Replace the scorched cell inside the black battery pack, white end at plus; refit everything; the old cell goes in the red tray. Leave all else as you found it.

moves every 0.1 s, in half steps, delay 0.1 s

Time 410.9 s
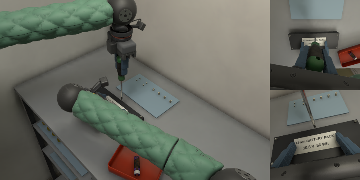C542 R489664413553565554572500430100e561626307 L497628417500600500559500419031e381578366

L538496456500392500500e543530490
L537498458500392500500e542532488
L535498459500390498500e540536486
L532498463502390500500e540536484
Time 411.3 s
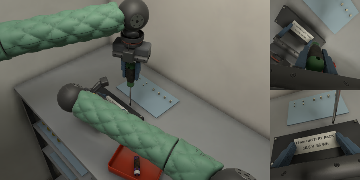C542 R489664413553565554572500430100e561626307 L505628408500600500598500483031e387583364

L528498466500388500500e537538483
L525496471500390500500e535538481
L520496476500388500500e535538481
L516498479500384500500e533540480
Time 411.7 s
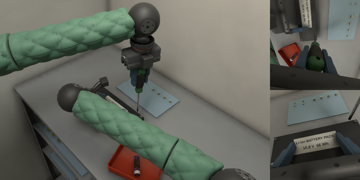C542 R489664413553565554572500430100e561626308 L512627401500600500582500557031e393591361

L511498484502380500500e532542478
L504498491502408500500e523530483
L501498496500456500500e517514491
hold
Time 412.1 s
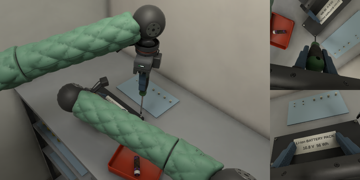C542 R489664413553565554572500430100e561626308 L515628398500600500520500598031e398599358

hold
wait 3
L496496499
hold
hold
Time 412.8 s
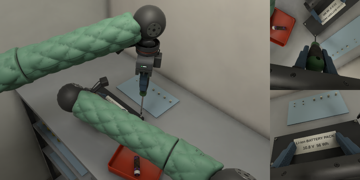C542 R489664413553565554572500430100e561626308 L515628398500600500515500599031e399599357

hold
L497506496
L497514496
L497518496
L498514498500508500500
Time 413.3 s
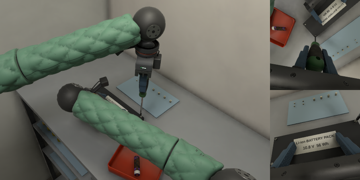C542 R489664413553565554572500430100e561626308 L515629398500600500515500599031e398600357

L498510498500546500500
L496508499500590500500e495470515
L496506499500616500500e492458520
L496506499500622500500
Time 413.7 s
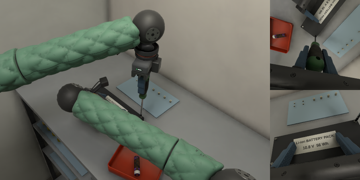C542 R489664413553565554572500430100e561626308 L515631398500600500544500590031e397598358

L498506498500620502500
L498506500500622502500e499464515
L498506500500622502500
L496506501500620500500
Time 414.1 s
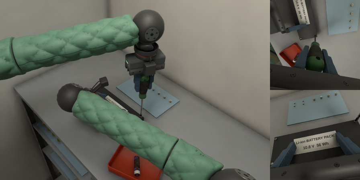C542 R489664413553565554572500430100e561626308 L515631398500600500597500525031e395589362

L498506498502620500500e500470510
L498506498502620500500
L500506498502620500500
L500506500500622500500e507474507
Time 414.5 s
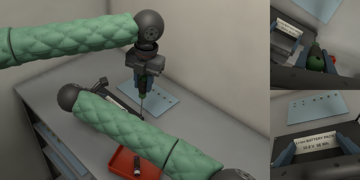C542 R489664413553565554572500430100e561626308 L514631399500600500583500445031e393583364

L500506498500618500500
L500506498500620500500
L499506496502616498500e505482505
L500506498500614498500
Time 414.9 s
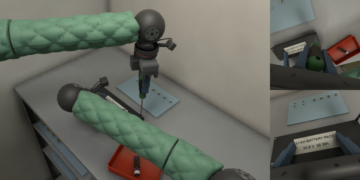C542 R489664413553565554572500430100e561626308 L515631399499600500514500401031e393577366

L500506498500614498500
L499506496500616500500
L499506496500614498500e505484503
L499506496500616498500
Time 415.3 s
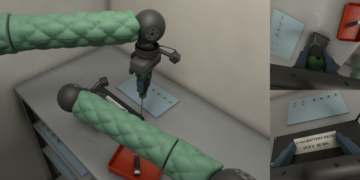C542 R489664413553565554572500430100e561626308 L515631399499600500438499421031e393572367

L497506496500614498500
L497506494500618500500
L497506494500616500500e506490501
L497506494500594500500
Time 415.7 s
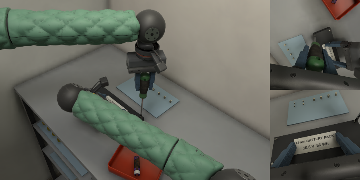C542 R489664413553565554572500430100e561626308 L515631399500600500400500491031e393569368

L497506496500552500500
hold
hold
hold
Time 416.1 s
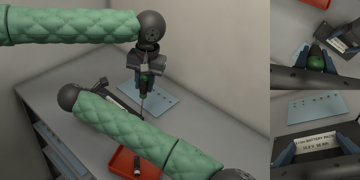C542 R489664413553565554572500430100e561626308 L515631398500600500406499534031e393566368

L496496499
L496488499500492498500
L496488499500454500500
L497492496500414500500e507512497
L499496496500392500500e511516496
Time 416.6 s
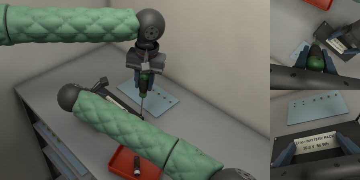C542 R489664413553565554572500430100e561626308 L515630399500600500402500522031e392566368

L498496498500386500500
L498498500500386500500
L496498501500386500500e509522494
L498498498500384500500
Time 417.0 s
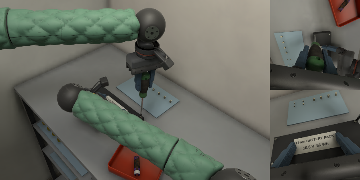C542 R489664413553565554572500430100e561626308 L515630399500600500415500447031e392570368

L496498499500388500500
L498498498502386500500
L496496499502386500500e509522494
L497498496500386500500
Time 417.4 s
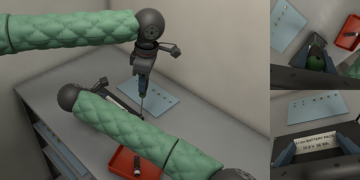C542 R489664413553565554572500430100e561626308 L515630399500600500481500402031e392574367

L496498499500384500500
L496500499500384500500e513528491
L496498499500384500500
L497498496500386498500
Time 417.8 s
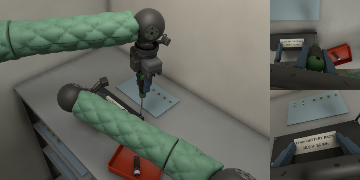C542 R489664413553565554572500430100e561626308 L514630399500600500567500426031e393580365

L497498496502386500500e512530490
L497498496502380500500
L497496496500380500500
L497498496500380500500e515536485
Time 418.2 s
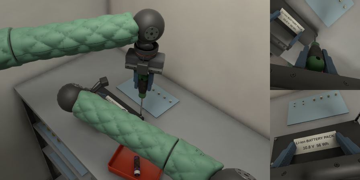C542 R489664413553565554572500430100e561626308 L514630399500600500599500489031e393585364

L499498496500378500500
L499498496502378500500e517534484
L499502496500384500500
L498504498500396500500
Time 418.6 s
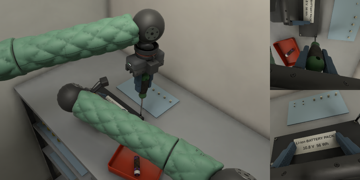C542 R489664413553565554572500430100e561626308 L515630398500600500573500568031e395592360

L498508498500434500500
L496506499500516500500e500494502
L496506499500588500500
L496506501500618500500
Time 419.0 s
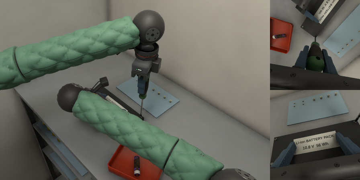C542 R489664413553565554572500430100e561626308 L515631398500600500541500591031e396597359

L496506501500618502500e499462515
L498506500500620502500
L498506500502622502500
L498506500502618500500e500468512
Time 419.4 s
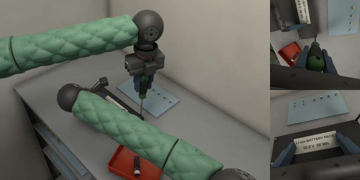C542 R489664413553565554572500430100e561625308 L514631399500600499595500531031e394589362

L498506500500622500500
L498506500500620500500
L498506498502618500500
L498506498502620500500e501474508
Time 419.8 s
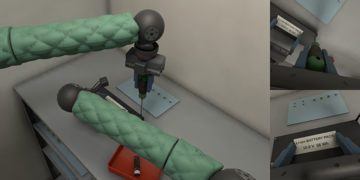C542 R489664413553565554572500430100e561626308 L515631399500600499587500450031e394582364

L498506498502622500500
L498506498500620500500
L500506498500620500500e507478505
L500506498500620500500
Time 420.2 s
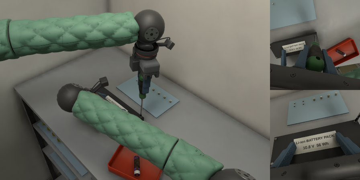C542 R489664413553565554572500430100e561626308 L515631399500600500522500402031e393577366

L500506498500620498500
L497506496500620498500e505486503
L497506496500622498500
L497506496500622500500
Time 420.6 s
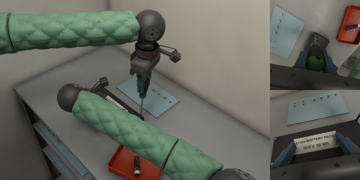C542 R489664413553565554572500430100e561626308 L515631399500600500443500418031e393572367

L499506496500622500500e506488501
L497506496500622500500
L497506496500622500500
L495506497500602498500e504492501
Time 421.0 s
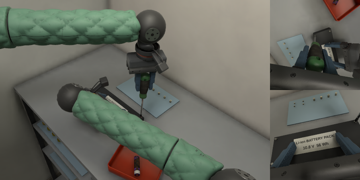C542 R489664413553565554572500430100e561626308 L515631399499600500401499487031e393568368

L495506497500560498500
L495506497500522500500
L497506496500506500500
hold
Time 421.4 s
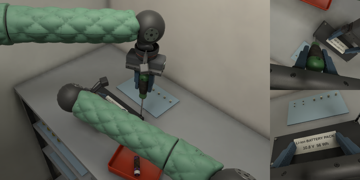C542 R489664413553565554572500430100e561626308 L515631399500600500406500533031e393565368

hold
L496496499
L496488499500494500500
L498488498500456500500
L498490498500414500500
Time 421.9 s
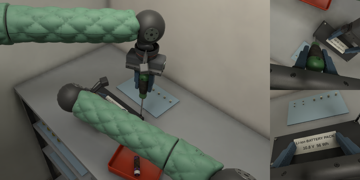C542 R489664413553565554572500430100e561626308 L515631399500600500405500532031e392565368

L498496498500390500500e507520495
L496496499500386500500
L498498498500388500500
L498500498500386500500e509522494
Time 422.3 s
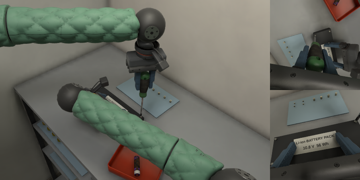C542 R489664413553565554572500430100e561626308 L515630399500600500406500465031e392568368

L498498500500386500500
L496498501500384500500
L496498499500386500500
L496498499502382500500e511524494
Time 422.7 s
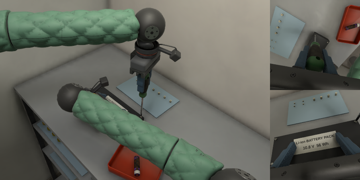C542 R489664413553565554572500430100e561626308 L515630399500600500461500408031e392572367

L495498497500382500500
L497498496500386500500
L497498496500386500500e511526492
L498496498502386500500
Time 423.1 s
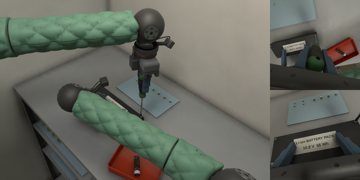C542 R489664413553565554572500430100e561626308 L515630399500600500541500409031e392577366

L496498499502384500500
L495500497500384498500e510532490
L497498496500382498500
L497498496500382500500
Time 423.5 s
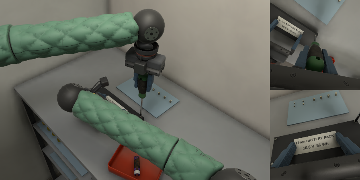C542 R489664413553565554572500430100e561626308 L514630399500600500595500468031e393582364

L497498496500380500500e518532488
L500498498500378500500
L500498498502380500500
L499500496500384500500
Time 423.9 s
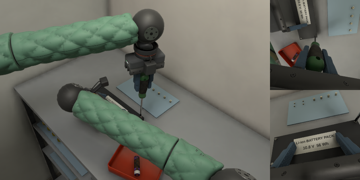C542 R489664413553565554572500430100e561626308 L514630399500600500587500550031e394589362

L497504496500394500500e515536483
L498508498500436500500
L496506499500514500500
L496506499500582500500
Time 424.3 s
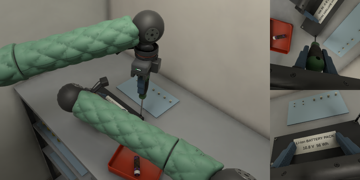C542 R489664413553565554572500430100e561626308 L515631398500600500535500594031e396596359

L496506499500614500500e497464515
L496506501500620502500
L498506500500622502500
L498506500502620502500e500466512
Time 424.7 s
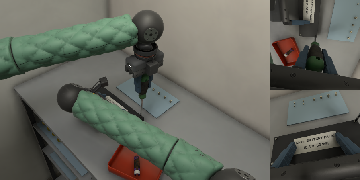C542 R489664413553565554572500430100e561626308 L514631399501600499585500552031e394590362

L498506498502620502500
L496506501502620500500
L498506500502622500500e504470509
L498506500500622500500
